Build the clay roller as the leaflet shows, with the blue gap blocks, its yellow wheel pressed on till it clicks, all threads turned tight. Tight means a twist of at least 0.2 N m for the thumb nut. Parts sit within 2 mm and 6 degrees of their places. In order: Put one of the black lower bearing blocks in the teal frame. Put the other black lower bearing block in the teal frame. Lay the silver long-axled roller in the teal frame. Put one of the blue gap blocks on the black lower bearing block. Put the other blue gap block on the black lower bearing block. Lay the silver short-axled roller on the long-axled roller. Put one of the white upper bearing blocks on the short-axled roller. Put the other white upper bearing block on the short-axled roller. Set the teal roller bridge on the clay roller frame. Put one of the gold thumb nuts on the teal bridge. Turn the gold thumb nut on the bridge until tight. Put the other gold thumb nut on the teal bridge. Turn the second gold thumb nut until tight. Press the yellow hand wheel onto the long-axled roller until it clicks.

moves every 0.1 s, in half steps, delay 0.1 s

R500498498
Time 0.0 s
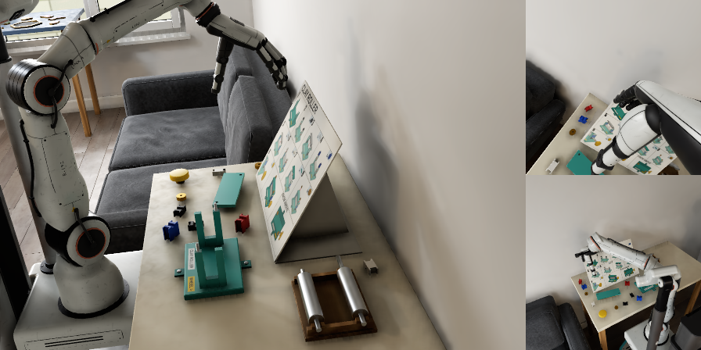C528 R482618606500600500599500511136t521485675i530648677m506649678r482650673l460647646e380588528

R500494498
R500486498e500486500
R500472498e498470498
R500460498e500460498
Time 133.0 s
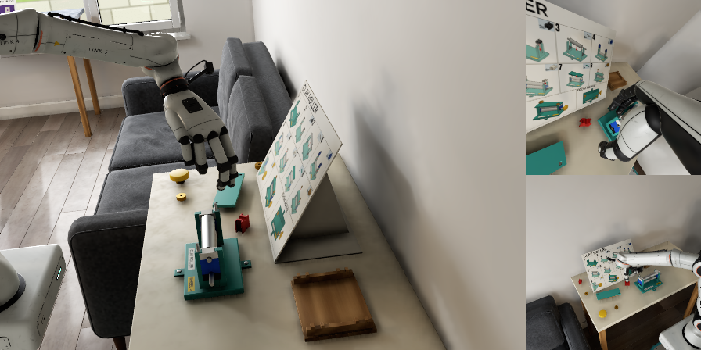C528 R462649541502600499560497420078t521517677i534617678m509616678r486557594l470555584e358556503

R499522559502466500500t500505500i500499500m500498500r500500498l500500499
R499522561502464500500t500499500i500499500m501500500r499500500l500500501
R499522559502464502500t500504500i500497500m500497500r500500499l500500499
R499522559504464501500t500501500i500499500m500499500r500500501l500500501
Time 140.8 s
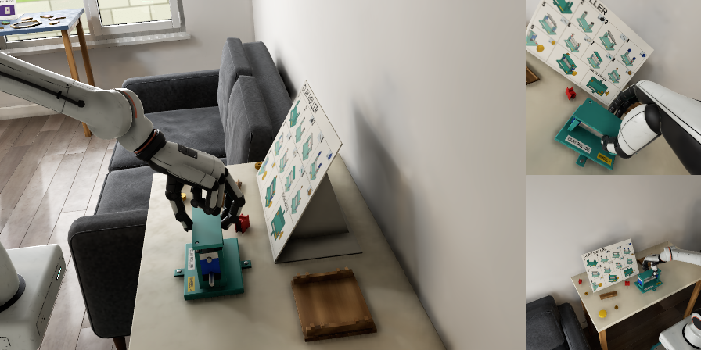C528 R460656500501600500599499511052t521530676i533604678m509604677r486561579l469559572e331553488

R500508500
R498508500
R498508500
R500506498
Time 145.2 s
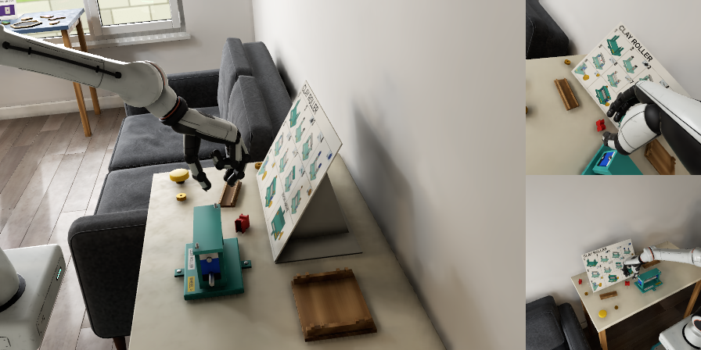C528 R464652541502600497589499545033t521540676i533595678m509594677r486557593l470556584e342553490

R516524597504472497500t500504499i500497499m500497499r500500499l500500499
R516522597504472497500t499494502i501501501m500502501r500500502l500499502
R516522599502472498500r500500501
R514522599502472498500
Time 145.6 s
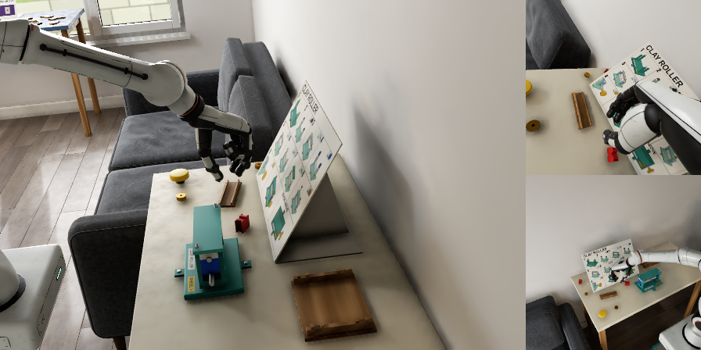C528 R468658562504600497578499563030t521541676i534593678m509593678r486557593l469555584e355555496

R514522597504472497500
R516522599504472497500
R516522597504472497500
R516522597504472497500
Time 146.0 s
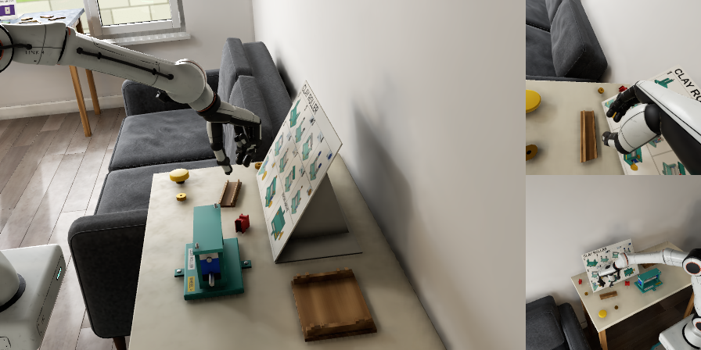C528 R472663584505600496562500578034t521539677i534594678m509594678r486557594l469555585e368560506

R515522595504472497500
R517522594502474498500
R526524587502480498500
R534524573504486499500
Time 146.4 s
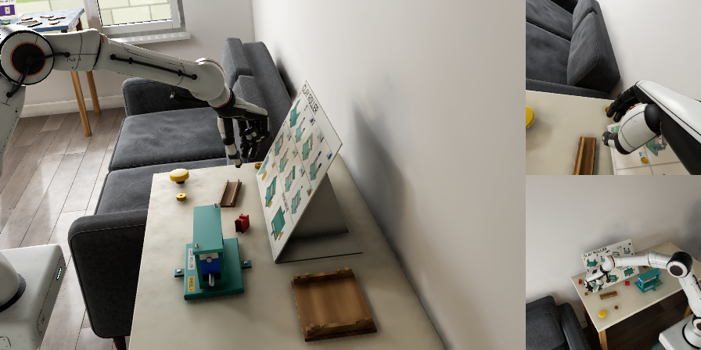C528 R475669606506600496545500589034t521539677i534594678m509594678r486557594l469555585e380568517

R533518547504492499500
R525512524
R516504509
R509500503
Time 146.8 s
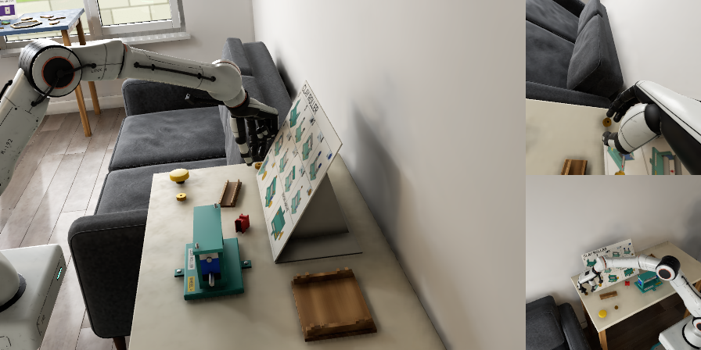C528 R482673615506600497540500591034t521539677i534594678m509594678r486557594l469555585e389578525

hold
hold
hold
hold
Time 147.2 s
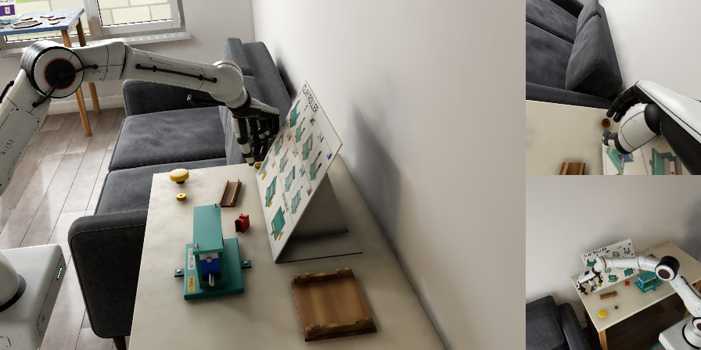C528 R482673615507600498541499591034t521539677i534594678m509594678r486557594l469555585e390579525

hold
hold
R498496498
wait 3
R504508509
R508518519
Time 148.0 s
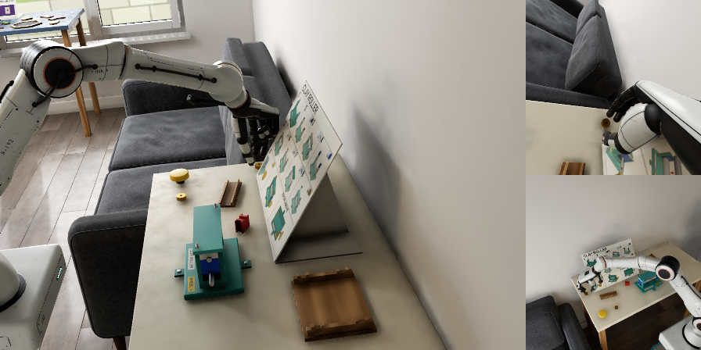C528 R483673616507600498541499591034t521539677i534594678m509594678r486557594l469555585e390579525

R507526515
R503524506
R500522500
R500518500
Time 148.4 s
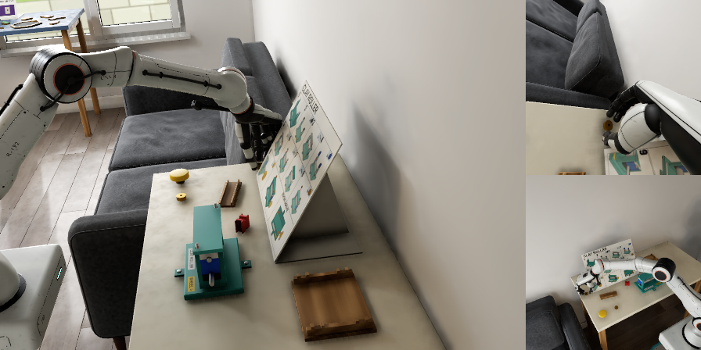C528 R484679619506600498541500591034t521539677i534594678m509594678r486557594l469555585e392583528

R500510498
hold
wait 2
R500498498t500507500i500495500m500494500
R500496498t500511500i500489500m500489500
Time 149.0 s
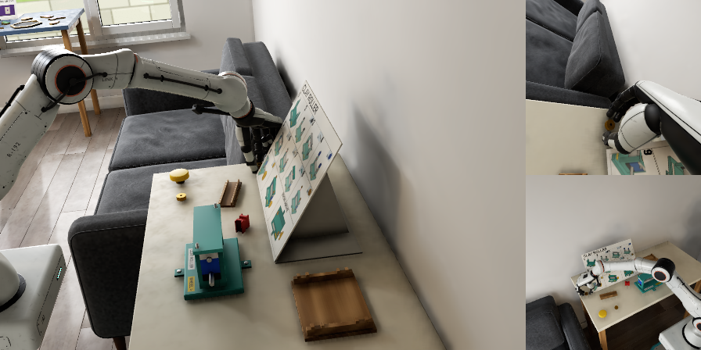C528 R484681619507600498541499591033t521539677i534594678m509594678r486557594l469555585e393583529

Rt500504499i499498500m500498499
Rt501508498i499496499m500497498r500500497l501501497
Rt501510497i499496498m500496498r500500496l501501496
Rr500500496
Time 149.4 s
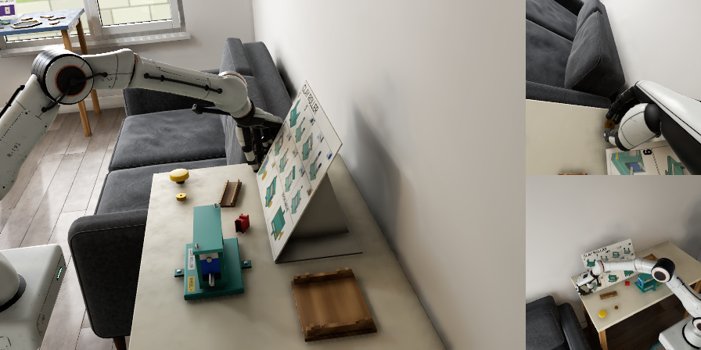C528 R484681619507600498541499591020t521547676i533588678m509588677r486557593l470555584e393583529

Rr500500496l501501496
R498496498502500500500r500500496
Rr500501496l501501497
Rr500501496l500501497
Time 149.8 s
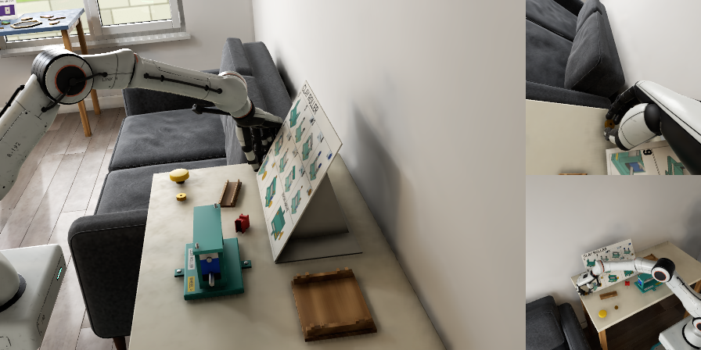C528 R484681619507600498541499591016t521549676i534587677m509586677r486557587l470557579e393583528

R498494498t501508498r500501496l500501497
R498476498t501509498r499501496l500501497
R497454496l500501497
R488436490500504500500i499495499m500496498r499502498
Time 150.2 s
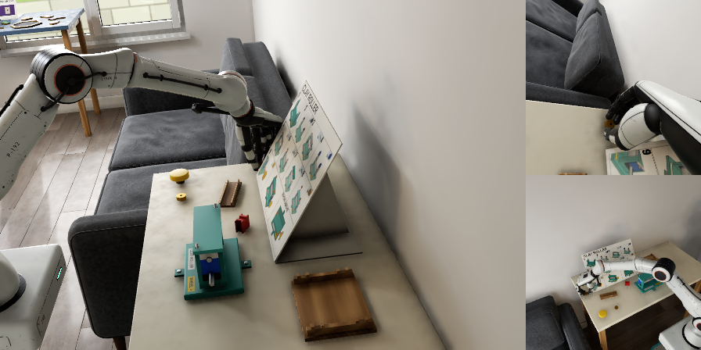C528 R484679619507600499541498591016t522549676i534587677m509586677r486558582l470558575e392583528

R480432477500512500500
R470438448500522500500
R467450421498532500500m500495499r500502499l500500499
R468462402498536500500
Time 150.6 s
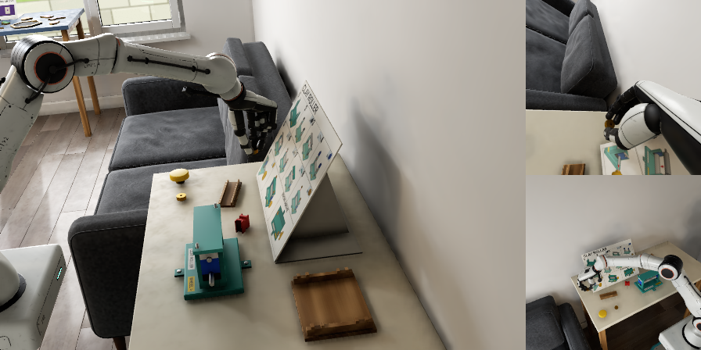C528 R480666613507600499549498587016t522549676i534587678m509586677r485560580l469559573e385573522

R473470397498536500500
R477472394498538500500
R476472392496538501500
R477472394496538503500
